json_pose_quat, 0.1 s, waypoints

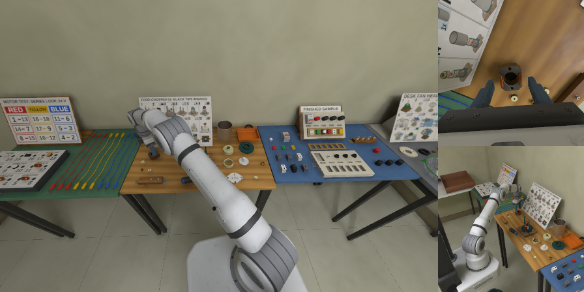R 684 376 64, 0 0 -100, -92 -39 0, 63. Base. Camera 3 133 710, 69 -15 -71, -21 -98 0
{"arm": {"position": [0.684, 0.376, 0.064], "rotation": [0.002, -0.833, 0.553, 0.000], "gripper": 0.063}, "base": [0.000, 0.000, 0.000]}

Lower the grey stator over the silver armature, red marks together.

{"arm": {"position": [0.683, 0.377, 0.034], "rotation": [0.003, -0.832, 0.554, -0.001]}, "base": [0.000, 0.000, 0.001]}
